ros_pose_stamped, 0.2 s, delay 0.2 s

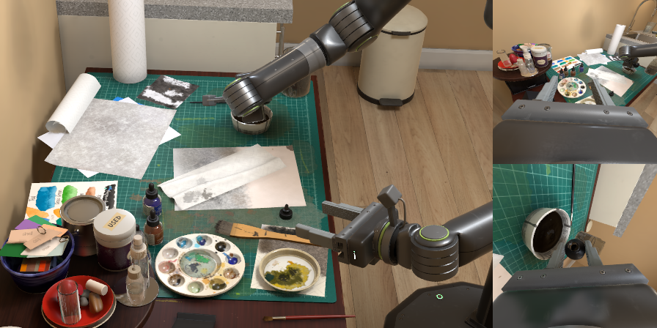R 237 -611 81, -72 -46 -52, -24 -53 81, 38. L 634 -92 258, 13 -96 -23, -99 -13 -1, 65. Camera 1443 524 1118, -58 -56 -60, -71 70 4
right_pose: {position: {x: 0.2371, y: -0.6108, z: 0.0811}, orientation: {x: 0.821, y: -0.291, z: -0.301, w: 0.389}}
right_gripper: {position: 0.0381}
left_pose: {position: {x: 0.6337, y: -0.0921, z: 0.2581}, orientation: {x: 0.588, y: -0.519, z: 0.469, w: 0.406}}
left_gripper: {position: 0.0654}

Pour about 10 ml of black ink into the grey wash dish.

right_pose: {position: {x: 0.2355, y: -0.6108, z: 0.0809}, orientation: {x: 0.854, y: -0.374, z: -0.113, w: 0.344}}
right_gripper: {position: 0.0283}
left_pose: {position: {x: 0.6332, y: -0.0919, z: 0.2585}, orientation: {x: 0.589, y: -0.518, z: 0.469, w: 0.406}}
